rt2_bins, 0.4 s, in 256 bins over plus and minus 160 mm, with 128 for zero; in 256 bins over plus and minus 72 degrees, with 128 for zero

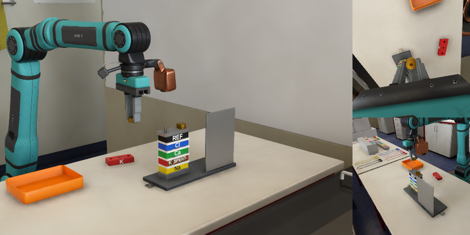R 719 -163 198, -1 0 -100, -91 42 1, 26. Camera 1418 -1216 521, -45 85 -25, 88 47 0

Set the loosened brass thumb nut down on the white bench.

0 96 112 87 128 128 48 255
